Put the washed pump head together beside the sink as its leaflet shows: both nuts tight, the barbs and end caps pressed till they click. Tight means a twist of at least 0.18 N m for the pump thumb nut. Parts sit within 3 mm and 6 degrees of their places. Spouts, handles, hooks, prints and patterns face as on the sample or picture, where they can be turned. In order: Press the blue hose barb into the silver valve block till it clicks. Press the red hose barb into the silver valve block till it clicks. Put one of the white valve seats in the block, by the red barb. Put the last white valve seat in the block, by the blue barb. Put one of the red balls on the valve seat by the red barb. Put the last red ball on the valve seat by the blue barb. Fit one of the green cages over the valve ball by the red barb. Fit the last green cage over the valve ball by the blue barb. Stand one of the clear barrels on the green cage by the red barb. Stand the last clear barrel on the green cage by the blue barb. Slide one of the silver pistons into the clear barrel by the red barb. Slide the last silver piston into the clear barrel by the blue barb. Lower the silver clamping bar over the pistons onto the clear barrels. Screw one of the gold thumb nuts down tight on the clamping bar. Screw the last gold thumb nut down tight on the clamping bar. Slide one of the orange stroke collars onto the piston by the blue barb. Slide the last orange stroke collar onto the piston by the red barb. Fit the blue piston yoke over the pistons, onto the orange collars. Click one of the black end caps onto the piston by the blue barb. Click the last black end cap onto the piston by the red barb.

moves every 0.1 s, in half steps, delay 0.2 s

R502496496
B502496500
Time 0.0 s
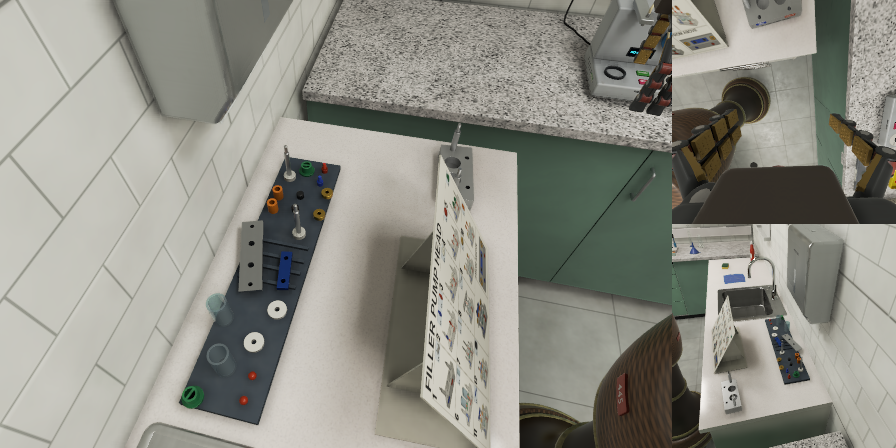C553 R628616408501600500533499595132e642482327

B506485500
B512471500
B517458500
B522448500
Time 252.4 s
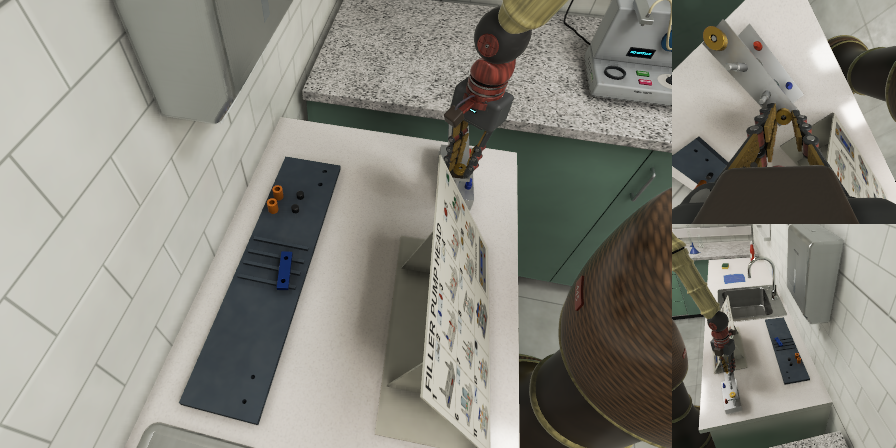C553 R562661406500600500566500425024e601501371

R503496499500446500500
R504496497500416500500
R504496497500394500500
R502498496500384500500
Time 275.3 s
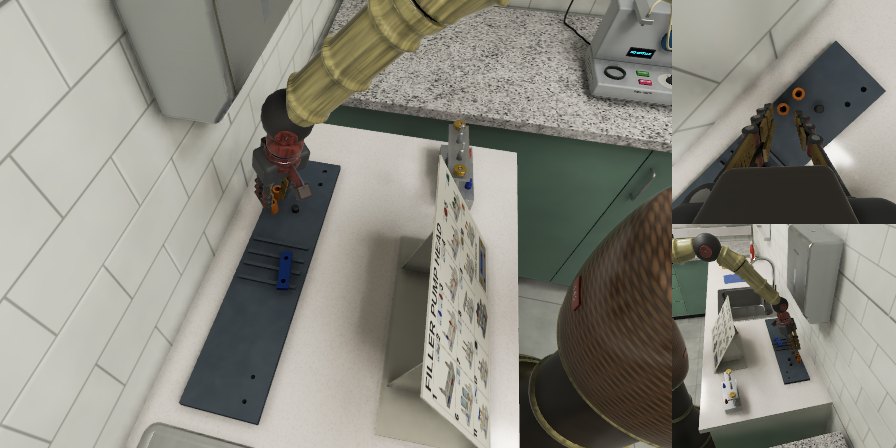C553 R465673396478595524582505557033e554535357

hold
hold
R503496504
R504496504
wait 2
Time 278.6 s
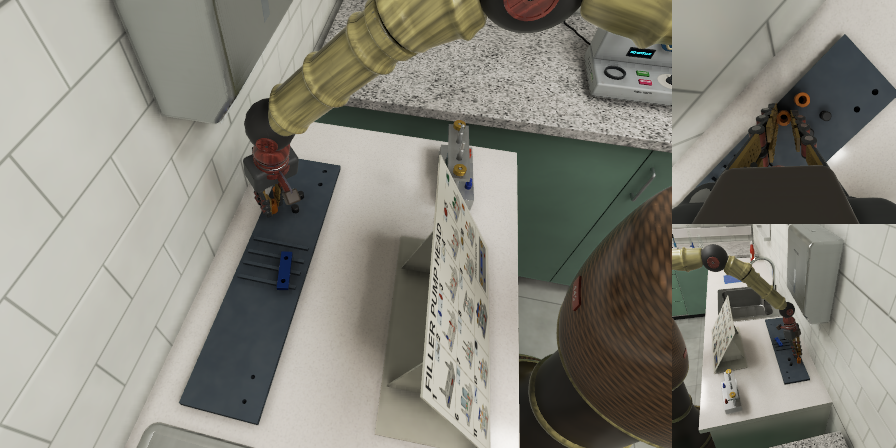C553 R462682398486596522583500555020e549545359

R559438507501510503500
R582432514500516500500
R594432518498522495500
R599438521498526495500
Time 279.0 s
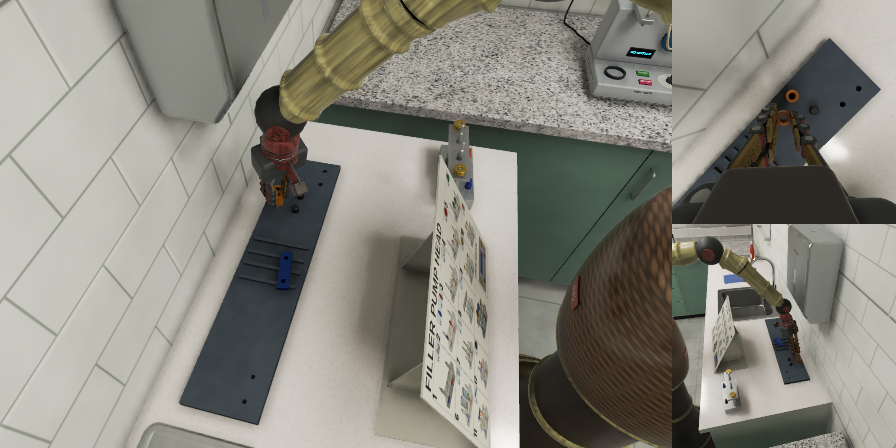C553 R468674399484596523585501553020e554535359

R601442522499526497500
R606448520499526497500
R609452519499526497500
R612458518499526497500
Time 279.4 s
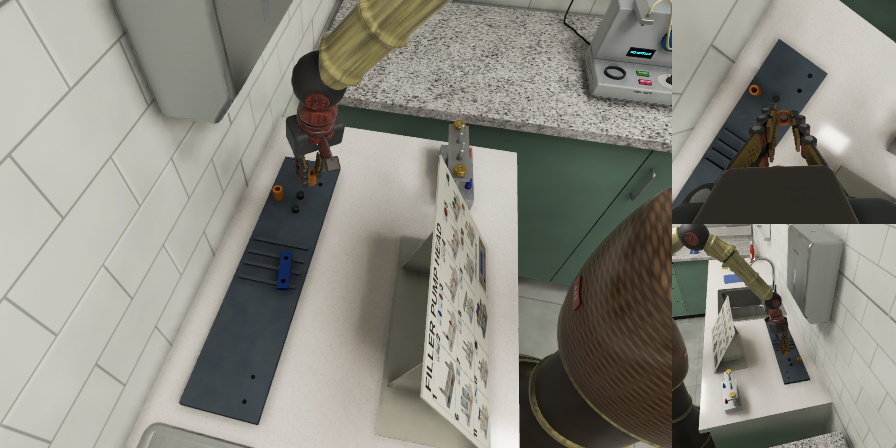C553 R487662403489596525592501539020e565520359

R614462519501526498500
R614466519501524498500
R614470517499524497500
R614472517499526497500
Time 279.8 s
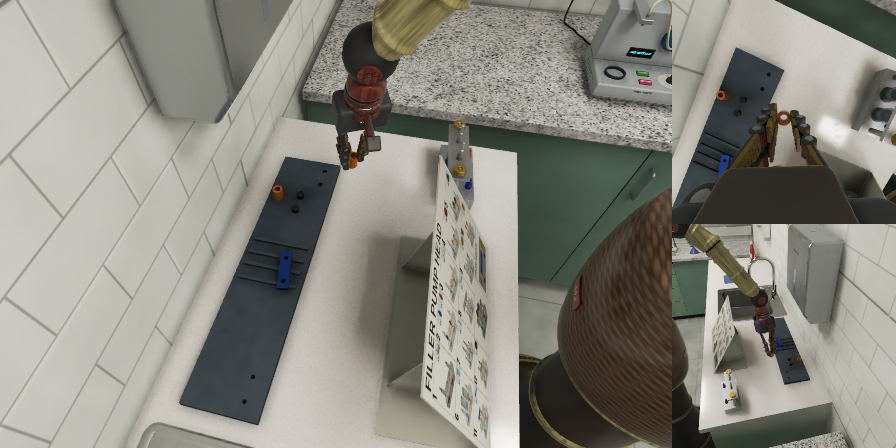C553 R509653407493596526597501522020e578508359

R615472520501526498500
R616476518501526498500
R616478518499526497500
R612482518499524497500
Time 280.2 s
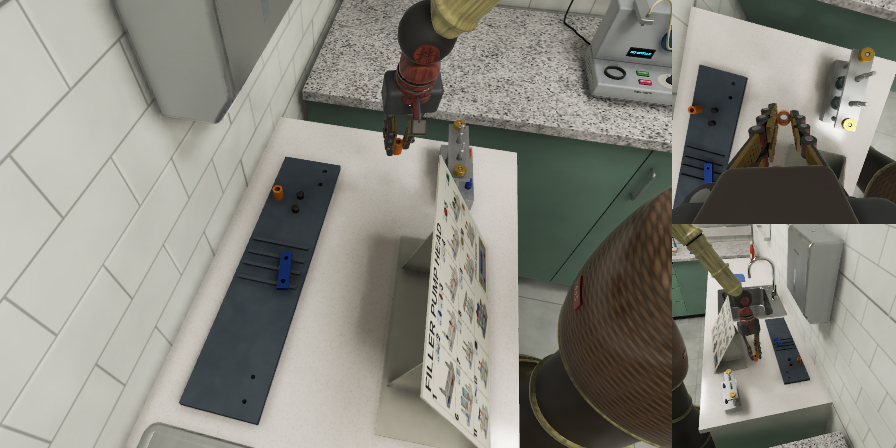C553 R531648410497596527600501506020e591499359

R603484518501522498500
R589494515501516498500
R570502513
R545508509501504498500
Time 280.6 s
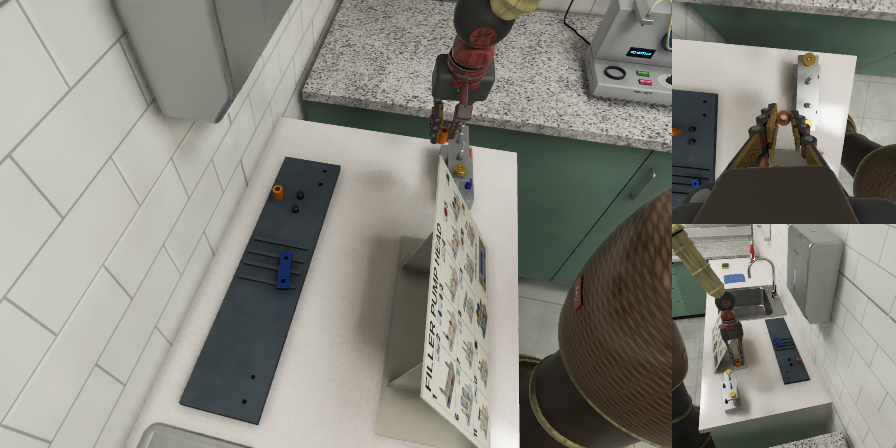C553 R553644414502596526599501490020e603494359

R523510503
R510508498
hold
hold
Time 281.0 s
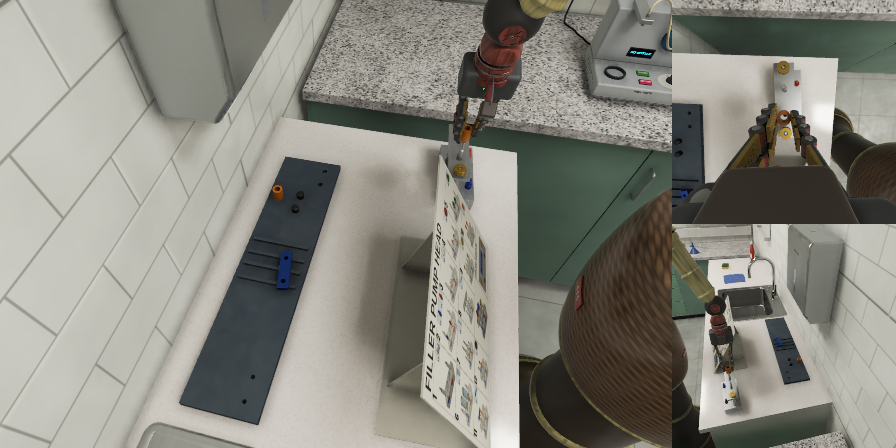C553 R563646416503596526599501485020e607493360

hold
hold
hold
hold
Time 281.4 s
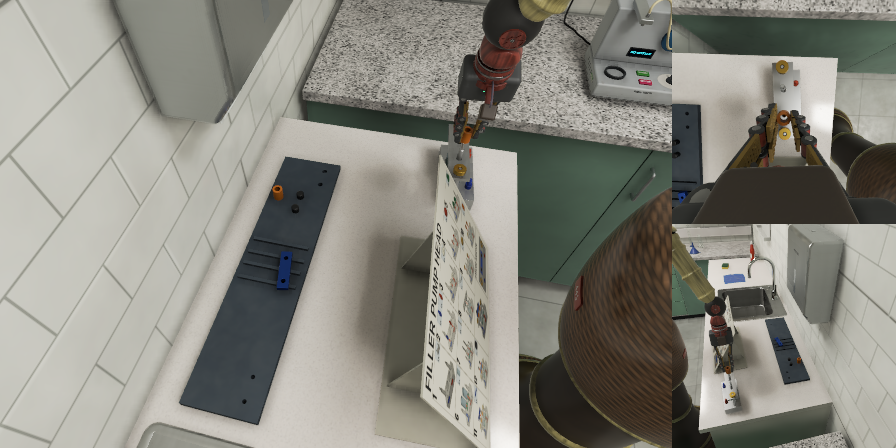C553 R563647416504596527599500485020e607493360

R501498498
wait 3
R501498498
R501502498
R503506499
R504508497
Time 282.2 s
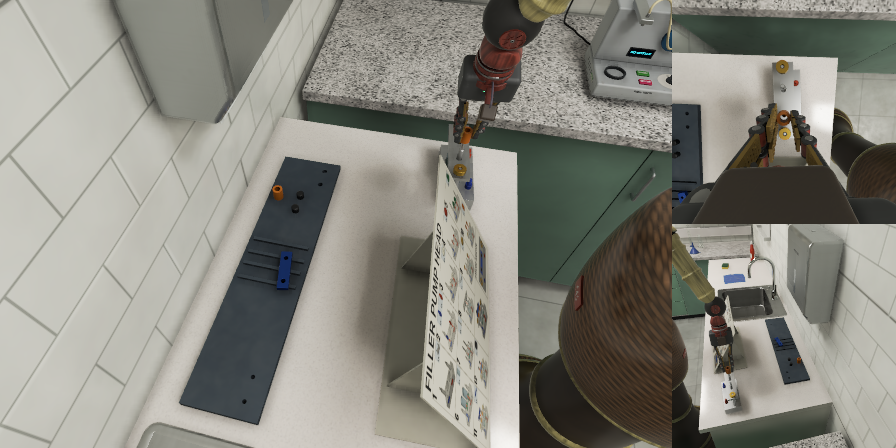C553 R563647416504596527599500485020e607494360

R504508497
R503508499
R503508499
R503508499
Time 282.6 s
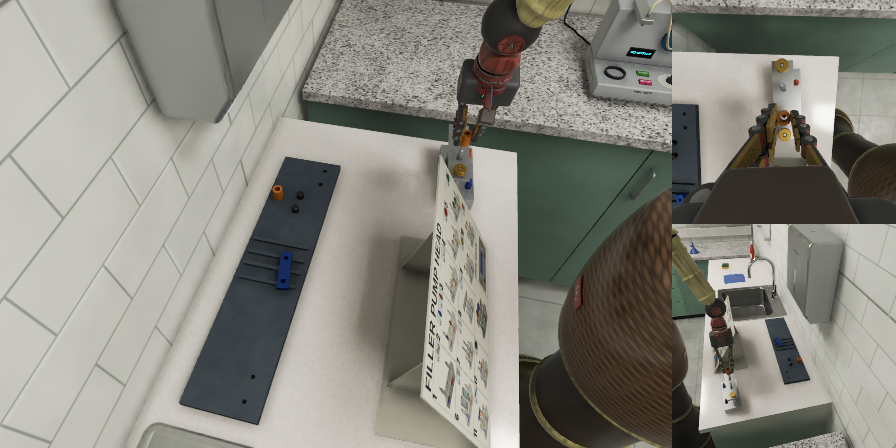C553 R563649416504596527599500485020e606495361

R501508498
R501506498
R501506498
R503506499
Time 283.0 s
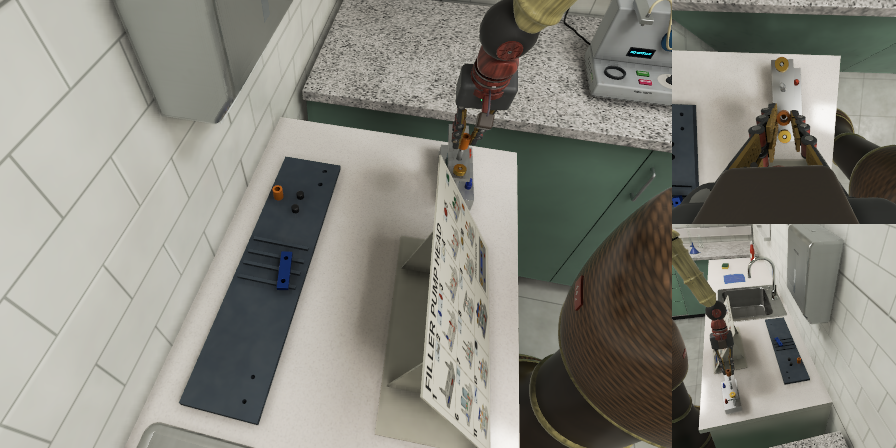C553 R563651416504596527599500485020e605496362

R503506499
R501502498
R501500498
R502498496
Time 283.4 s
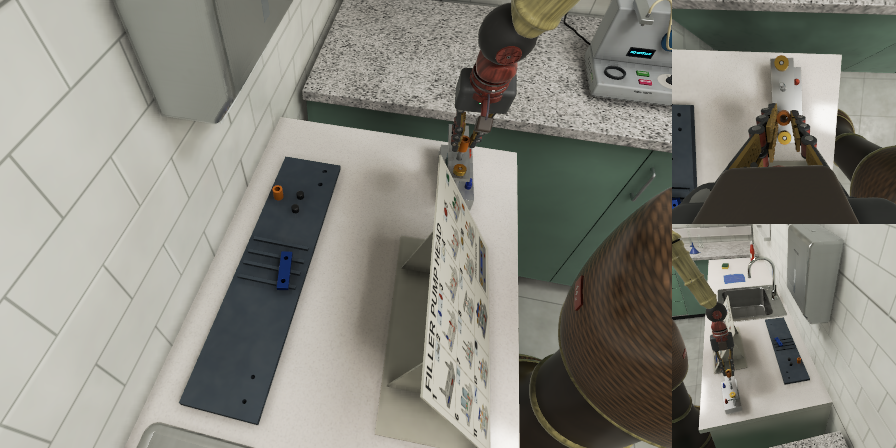C553 R563653416504596526599500485020e604497362

hold
R503498499
R503500499
R503504499
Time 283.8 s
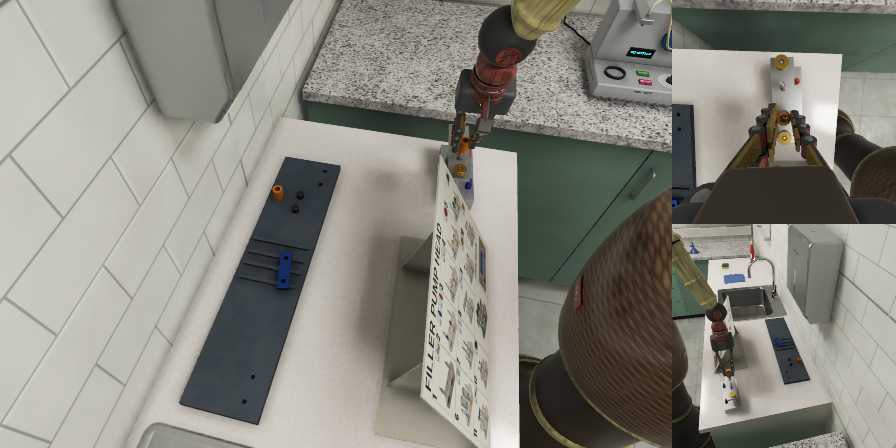C553 R563653416504596527599500485020e604498363

R501506498
R501508498
R501508498
R502508496
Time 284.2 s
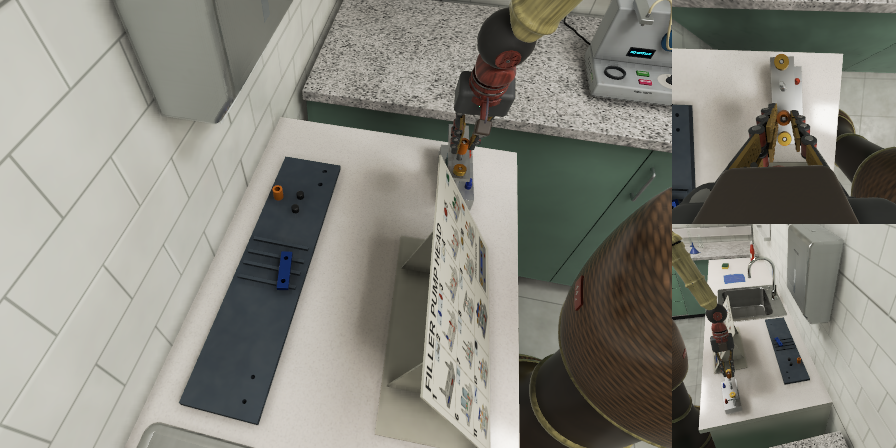C553 R563655416504596527599500485020e603498363

R502508496
R503508499
R503508499
R501506498500500500500
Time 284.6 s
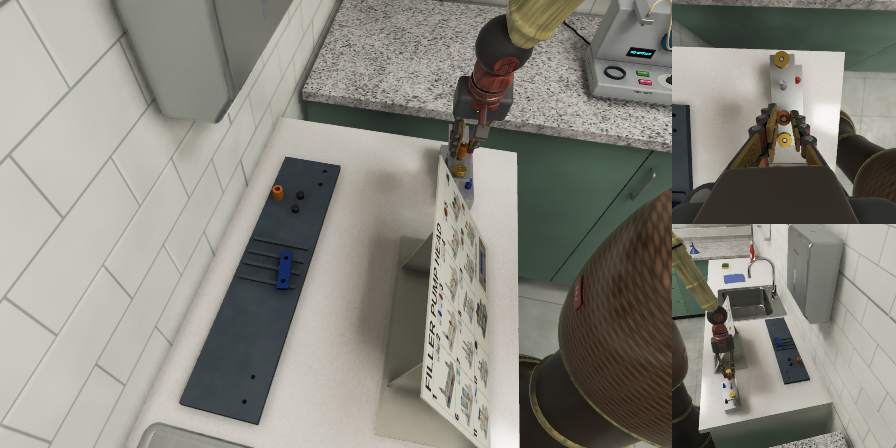C553 R563657416504596526599500485020e602500364

R501506498
R501506498
R503506499
hold
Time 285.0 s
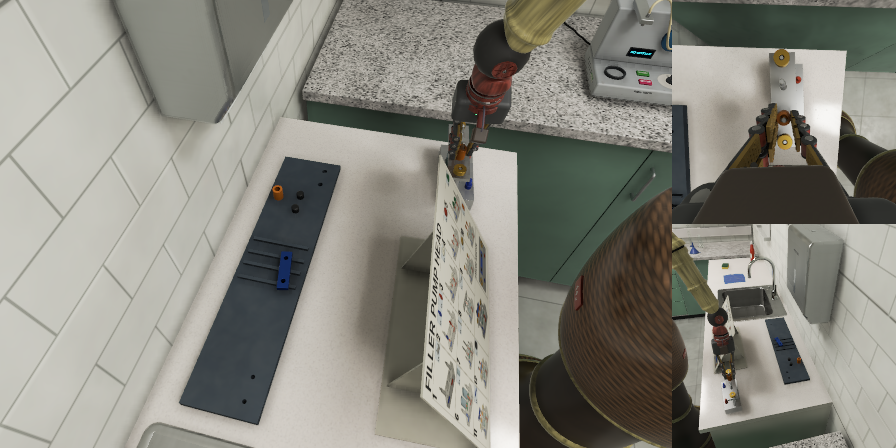C553 R563659416504596526599500485020e601501364

hold
hold
R501498498500500500510
R501498498500500500508
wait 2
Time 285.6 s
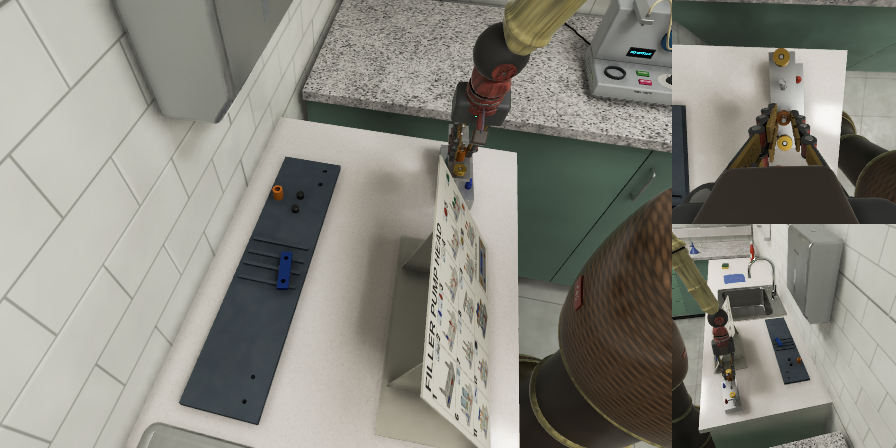C553 R563660416504596526599500485020e601502365

hold
hold
hold
hold
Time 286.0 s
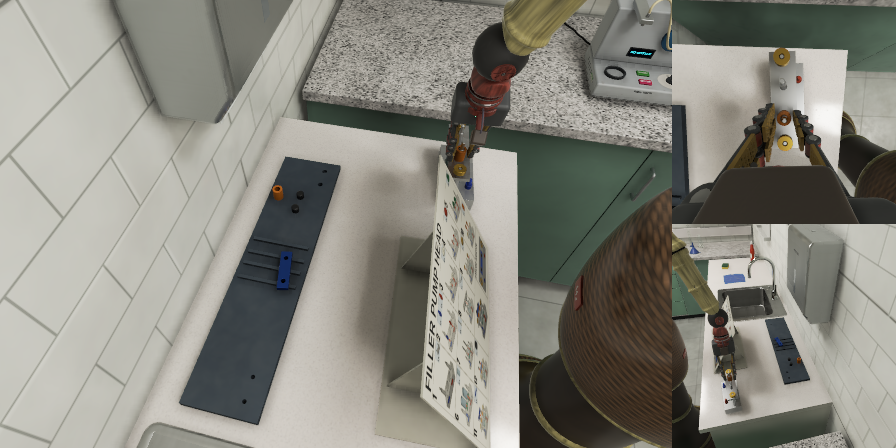C553 R563660416504596526599500485028e601502365

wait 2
R501482498
R501464498
R491444496502498501500
R479436492502494501504
R447444489502484501500
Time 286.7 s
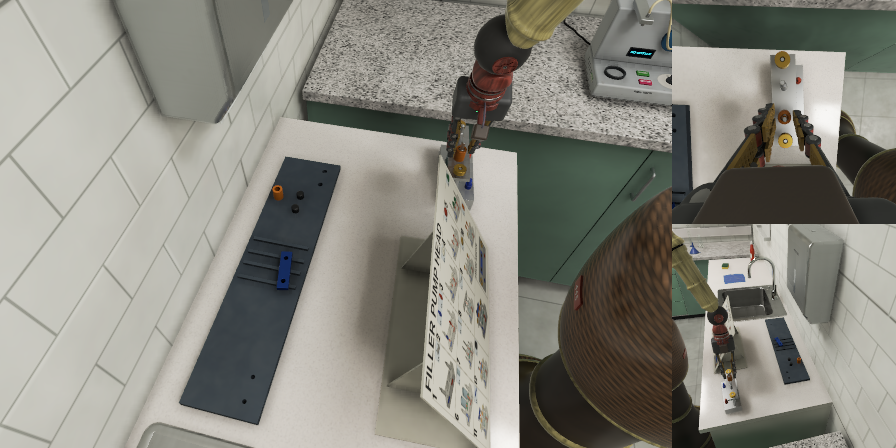C553 R563656416504596526599500485028e602500364

R416460489501476503500
R394482489501468503500
R384494491501464503500
R382502490501462503500
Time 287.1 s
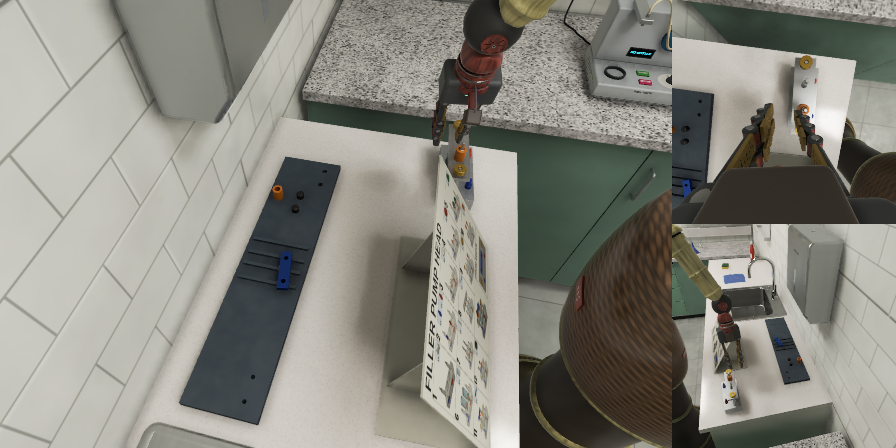C553 R551646414499596528600502498032e602495359

R382504490501462503500
R384508491501462503500
R384512491501462503500
R383518493499462502500
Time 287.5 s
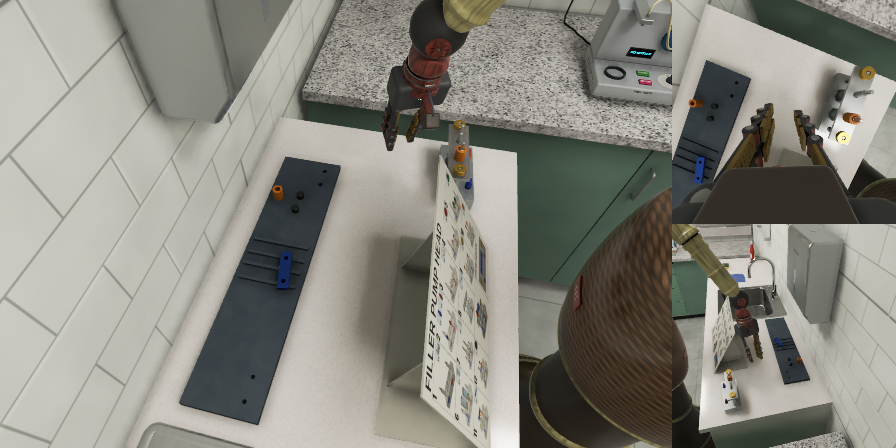C553 R526647412492596527597502523032e592499360

R381522492499462502500
R382528494500462504500
R386534494500462504500
R394542494500462504500
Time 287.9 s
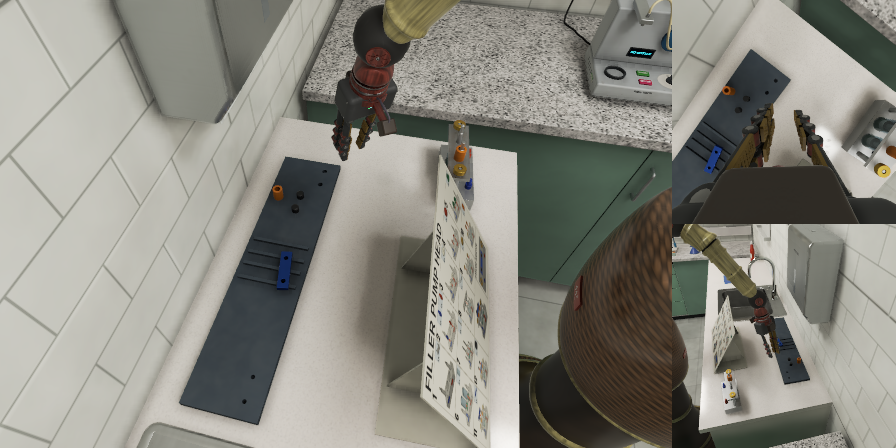C553 R502652411485596524588502548032e579507362

R399550492502462505500
R410556493503464508500
R418556494503468508500
R430550496500478504500
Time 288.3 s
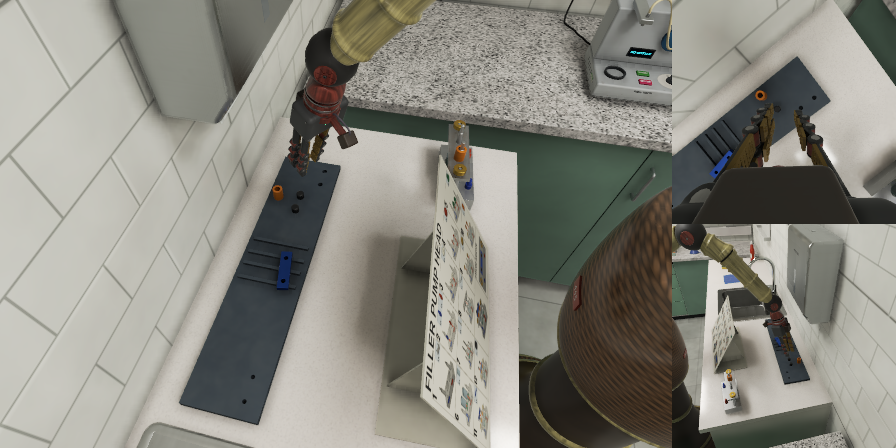C553 R480661409478596520573503569032e567520364

R445542497498486499500
R467532499497494496500
R484520501499498497500
R497508501
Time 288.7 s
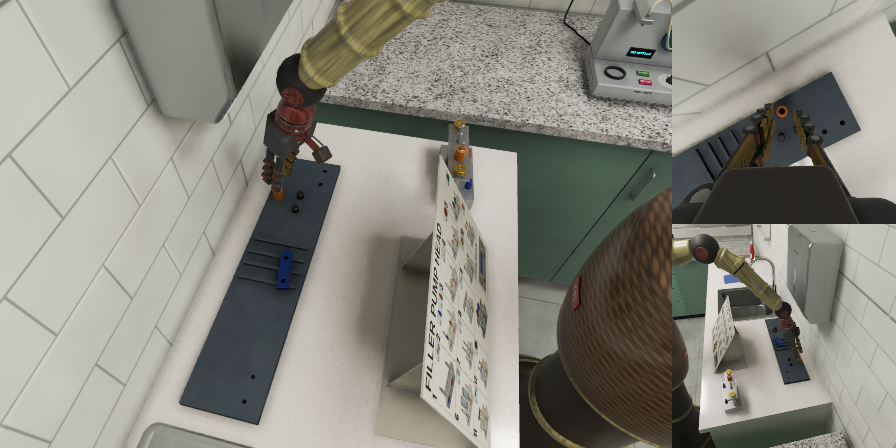C553 R466671408475596516562503578032e558533366

R502500501
hold
hold
hold
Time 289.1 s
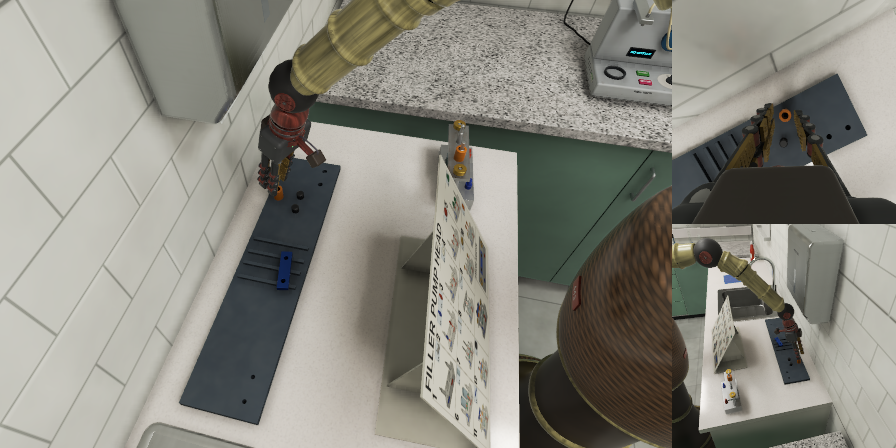C553 R465674408476596516562503578032e556537366

hold
hold
hold
R504494502
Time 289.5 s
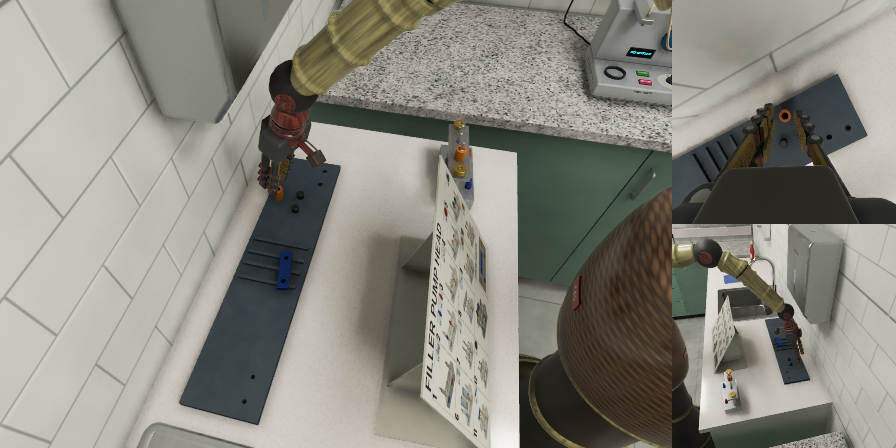C553 R465674408476596516562503578032e555538367

hold
R502496501
hold
hold
R503506499498496495500
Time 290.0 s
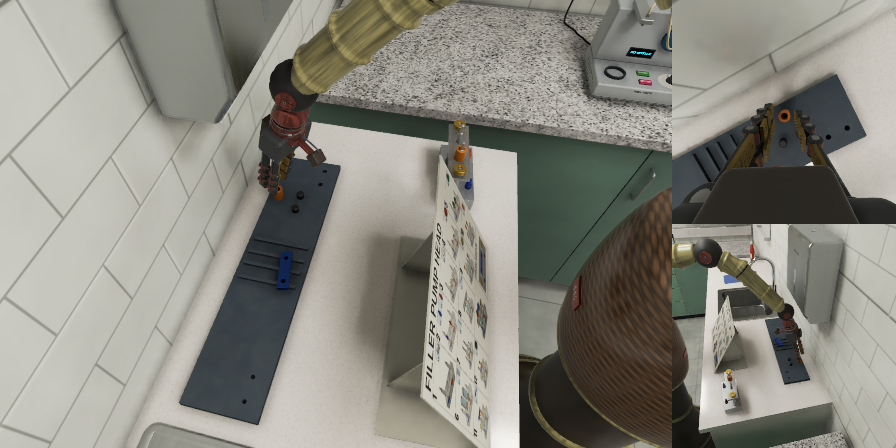C553 R465674408476596516562503578032e556537367

R503518499498492490500
R502528501498492490500
R500532500499494493500
R503526499
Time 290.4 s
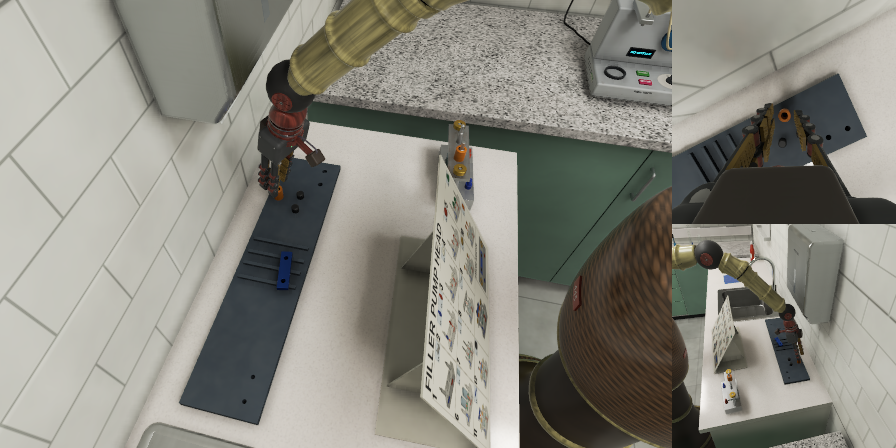C553 R465675408479597515560501580032e554540367

R503516499
R504506500
hold
hold
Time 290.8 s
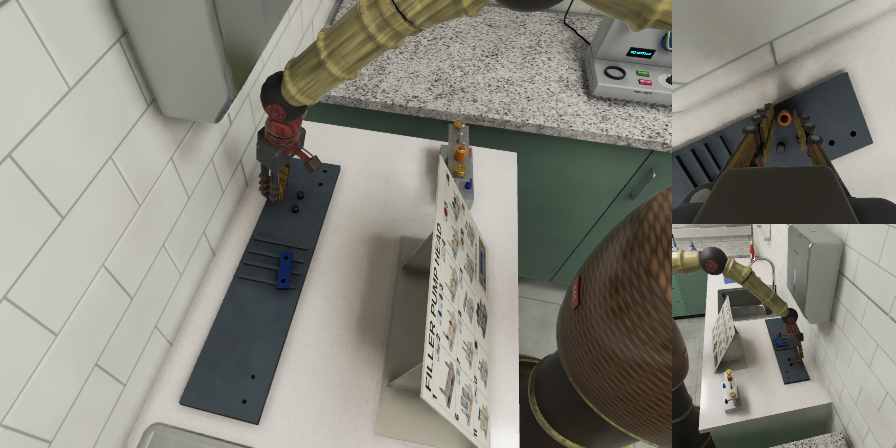C553 R465682408482597514558500581032e552545368

R503496499500500500483
hold
hold
hold
hold
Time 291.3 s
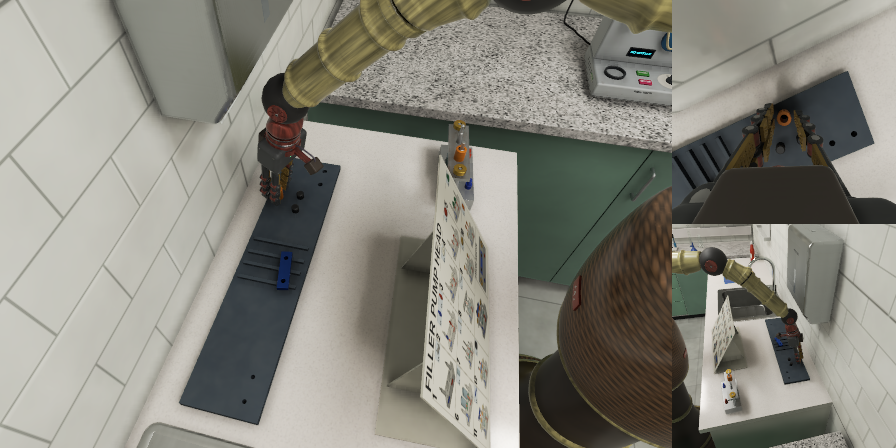C553 R465682408482597514558500581032e552546368

hold
hold
hold
hold
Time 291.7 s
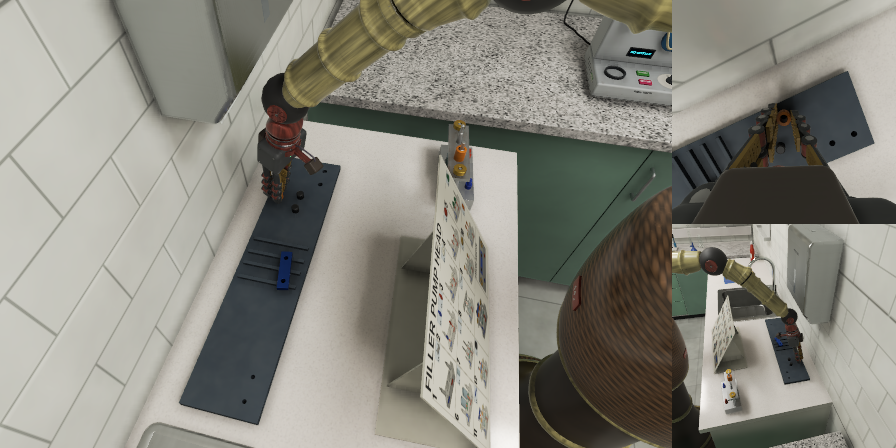C553 R465682408482597514558500581020e552545368

hold
R504482500
R511466501499502502500
R532448507501508503500
R561444513499514502500
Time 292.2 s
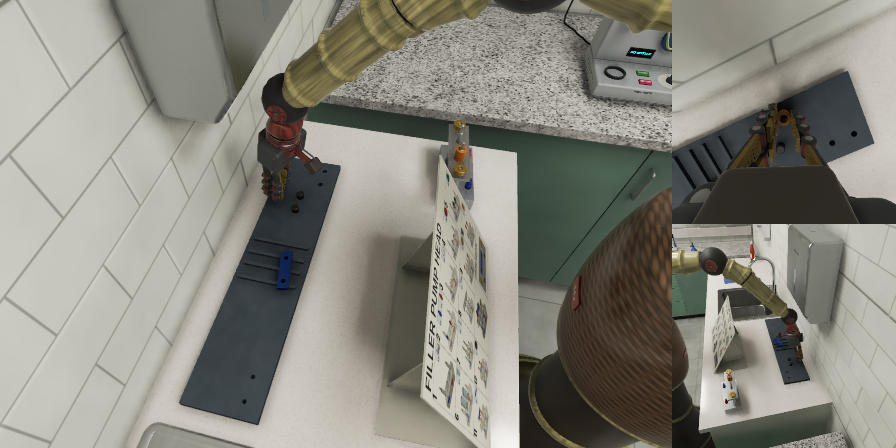C553 R465682408482597514558499581020e552545368

R583440517498524499500
R593440520497532496500
R601444522500536496500
R603448523500536496500
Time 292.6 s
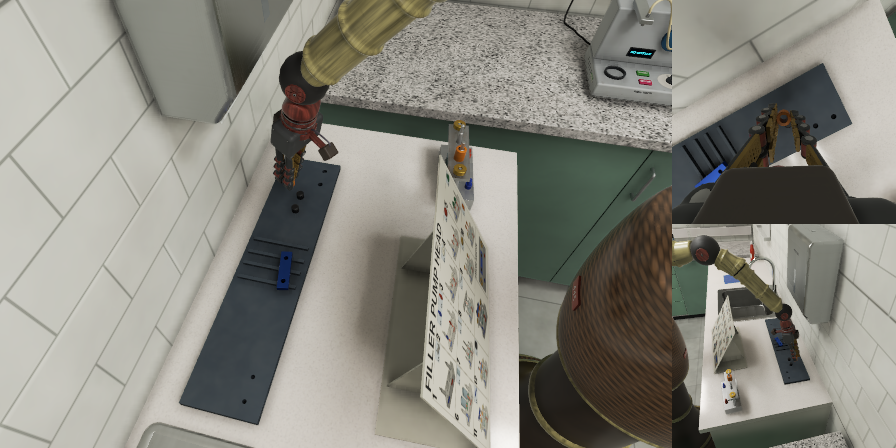C553 R475671410481597515565501576020e559532368

R606454520499538497500
R608456521499538497500
R611460520501538498500
R613462521501538498500
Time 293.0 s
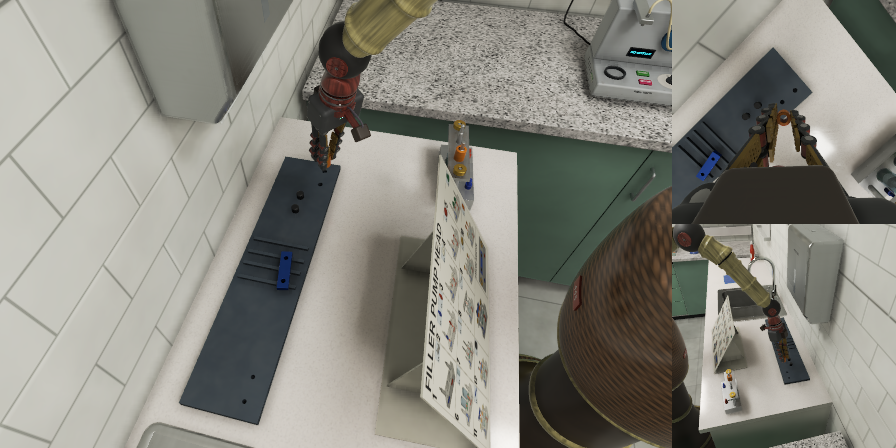C553 R495661415486597519582501557020e570518368

R613466521501538498500
R613466521499538497500
R613468521499538497500
R613470521499538497500
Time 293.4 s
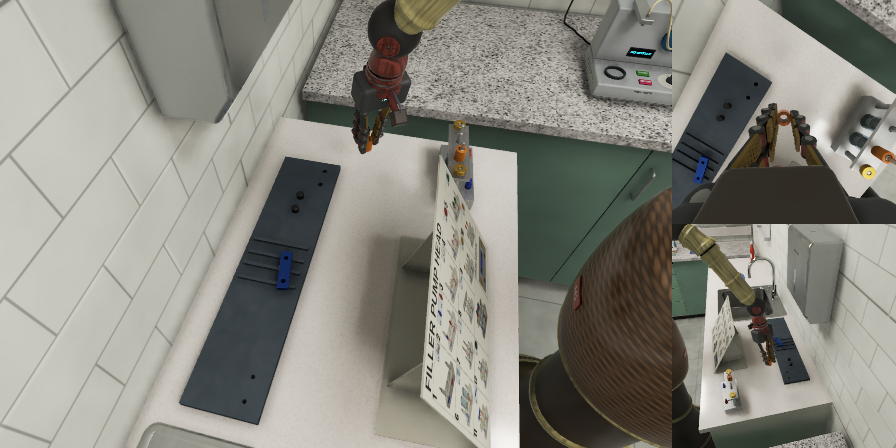C553 R517654419491597522594501534020e582507368

R614472522501538498500
R614474522501538498500
R611476520501536498500
R603480518499532497500
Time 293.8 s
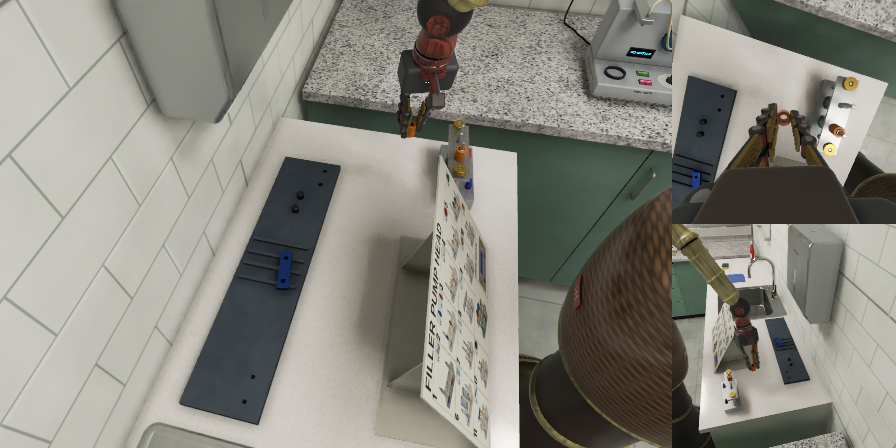C553 R539648424497597522600501509020e595500367

R586490516500522496500
R567498514501514498500
R543506508501506498500
R525510504
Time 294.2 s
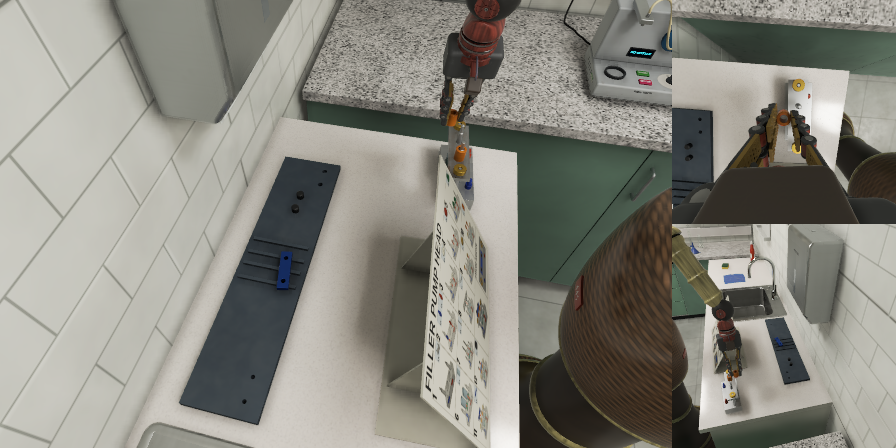C553 R561645428503597522599500487020e606495368

R510506498
hold
R502496496
hold
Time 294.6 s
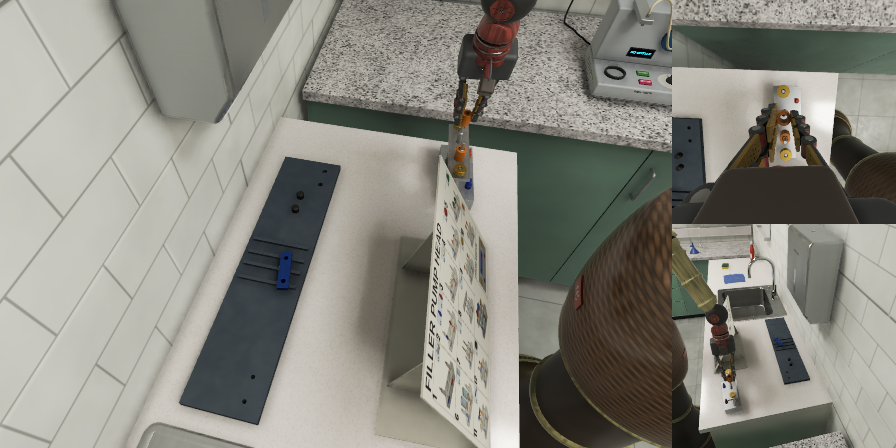C553 R565647429503597522599500485020e607495369

hold
hold
hold
R500496496
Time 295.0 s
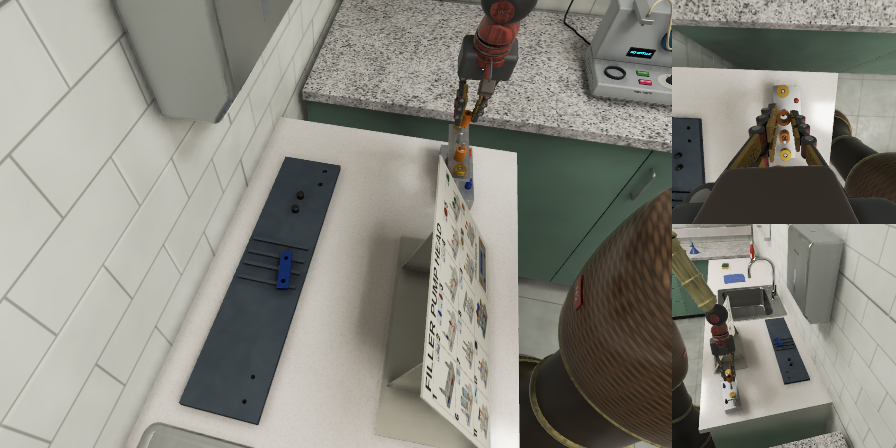C553 R565647429503597522599500485020e607495369

hold
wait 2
R501498498
R503502499
R502504501
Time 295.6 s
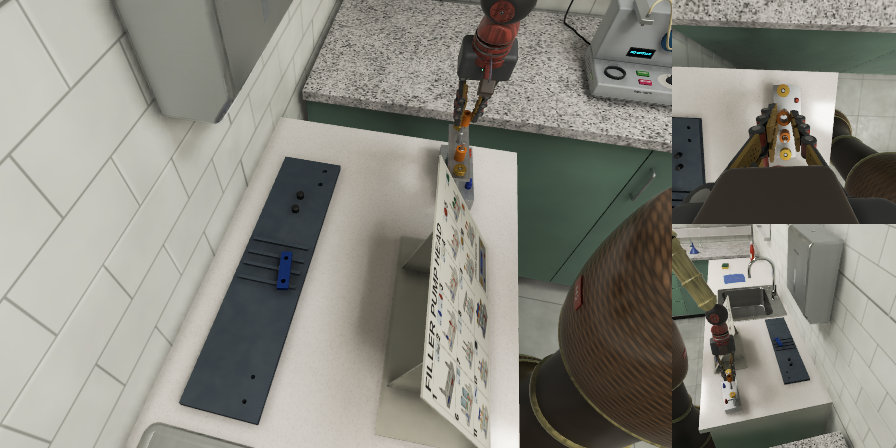C553 R565647429503597522599500485020e607495368

R503506499
R501506498
R502508496
R501508498
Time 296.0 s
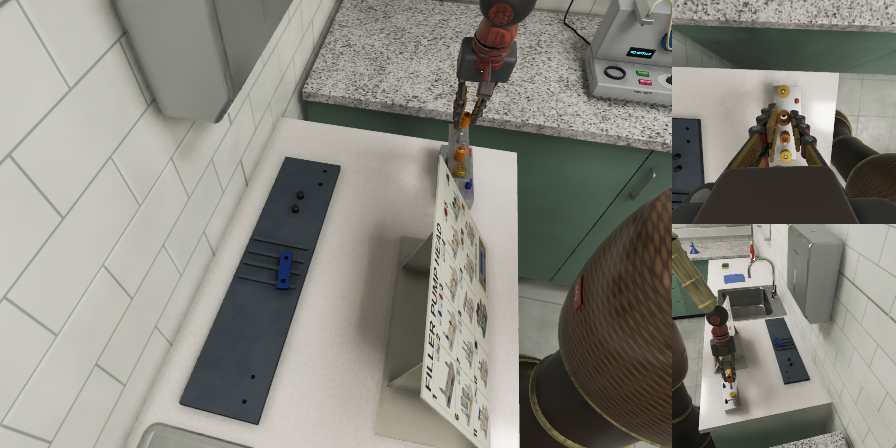C553 R565648429504597522599500485020e606496369

R501508498
R501506498
R502506496
R504508497
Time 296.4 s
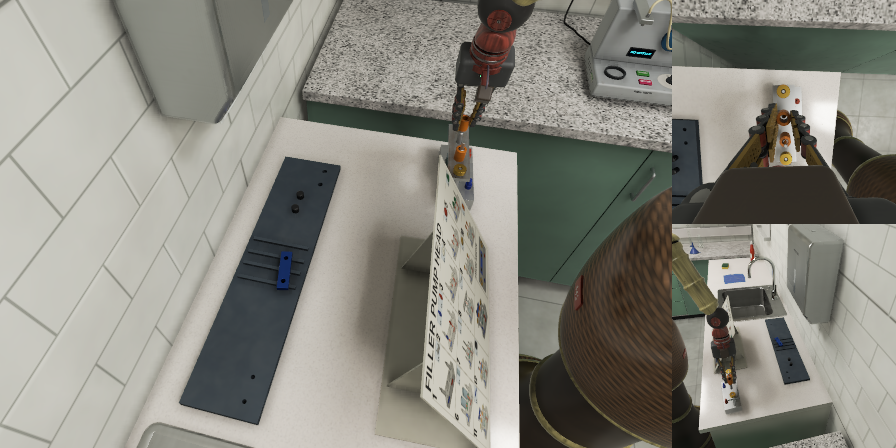C553 R565651430503597522599500485020e605497370

R504508497
R502506496
R502502496
R502500496
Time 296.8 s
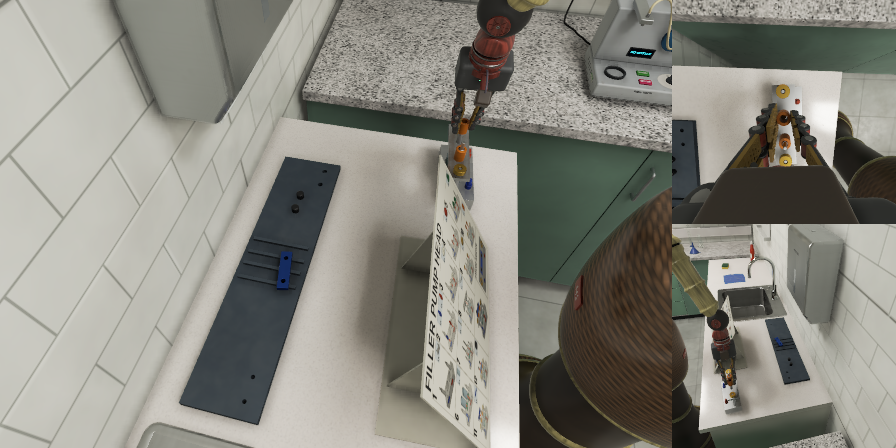C553 R565653430503597522599500485020e604499371

hold
R502498496
R501498498
R501500498
R501502498
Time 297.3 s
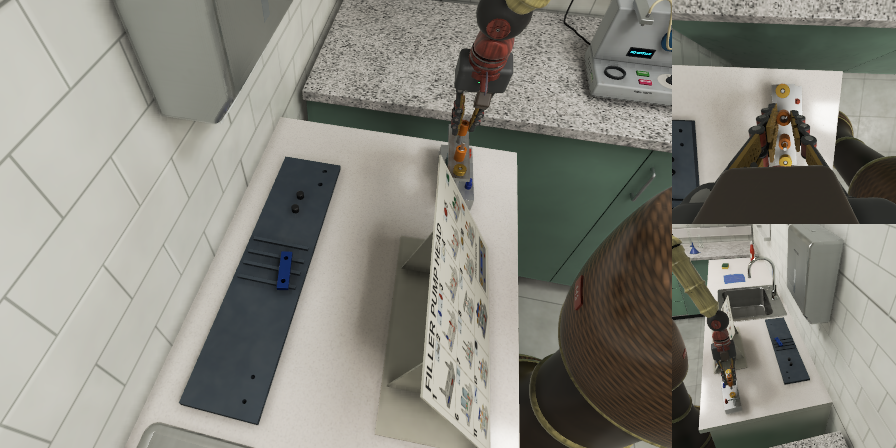C553 R565654429503597522599500485020e604499371

R502506496
R502506496
R502508496
R501506498
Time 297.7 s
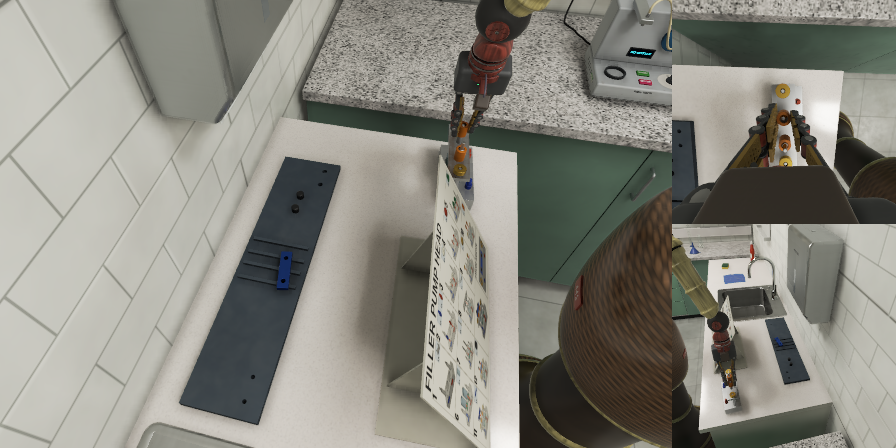C553 R565655429504597522599500485020e603500372

R502508496
R502506496
R502508496
R501506498
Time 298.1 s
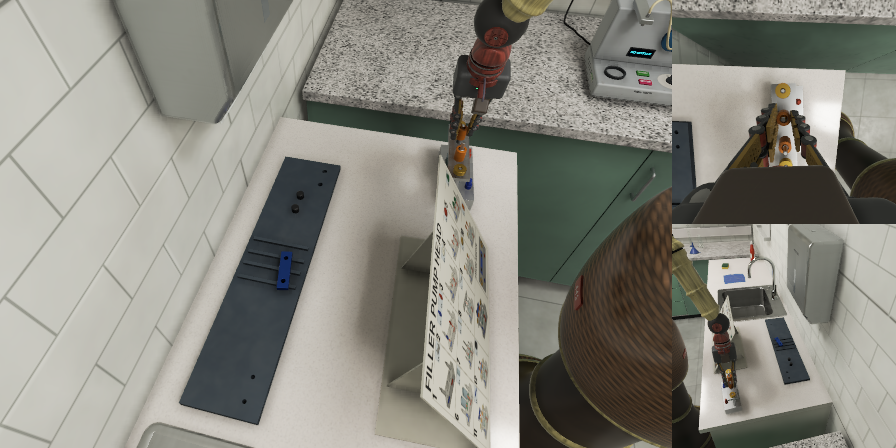C553 R565657429503597522599500485020e603502373

R502506496
R502506496
R502506496
R501504498
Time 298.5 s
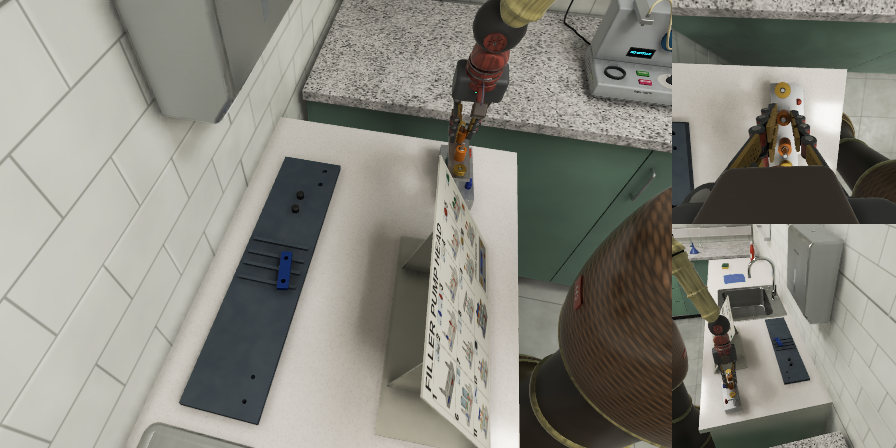C553 R565659429503597522599500485020e602503374

hold
hold
R502498496500500500510
R502496496500500500508
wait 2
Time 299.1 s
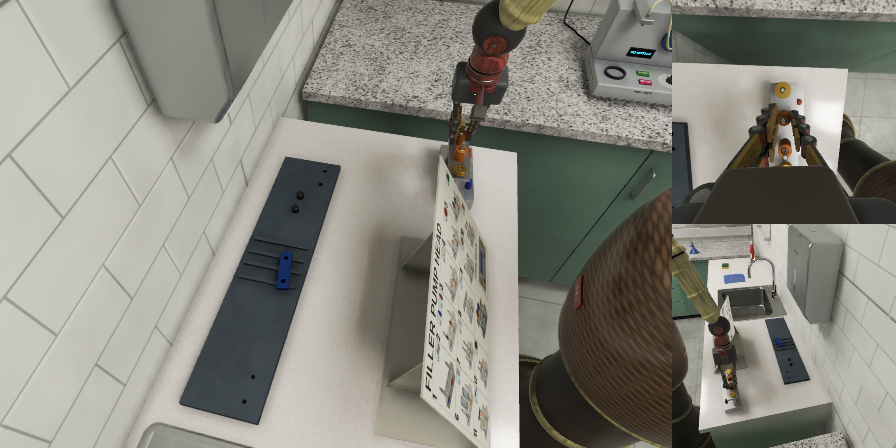C553 R565660429503597522599500485020e602503374

hold
hold
hold
hold
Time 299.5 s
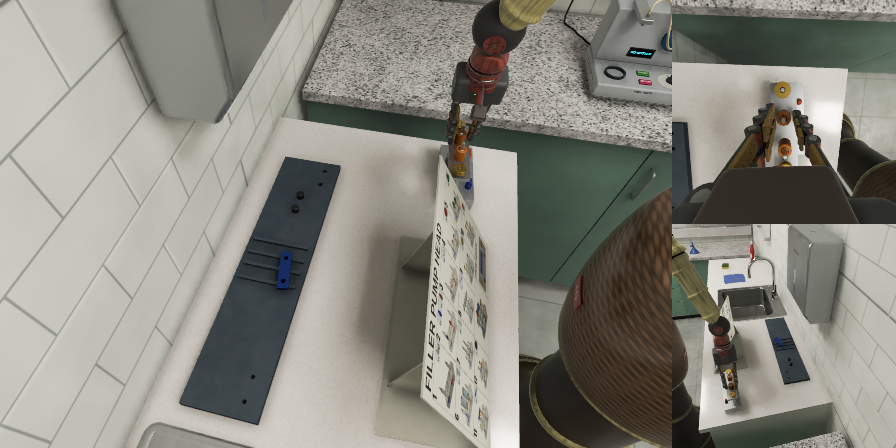C553 R565660429503597522599500485028e602503374

hold
R501484498
R500468496
R493450487497500501500
R484444474490500502505
R462448461485500504500
R440462445480498504500
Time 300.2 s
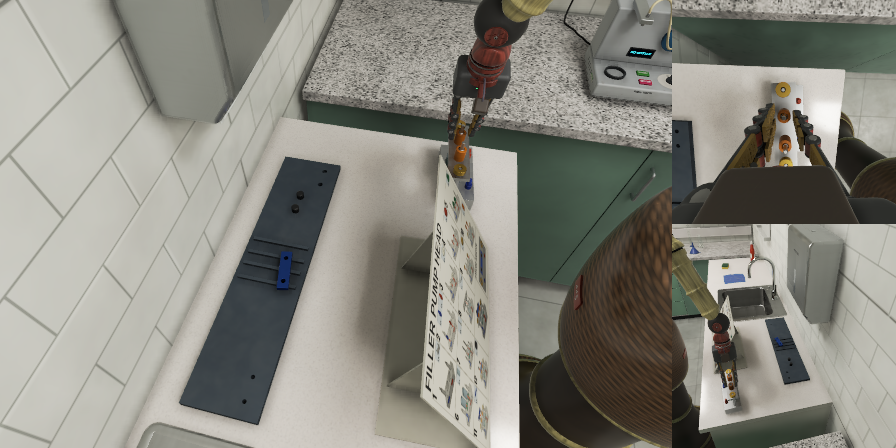C553 R565655428503598522599500485028e603500372

R421480435476496504500
R410496430476496504500
R408508429480498504500
R408514429487498503500
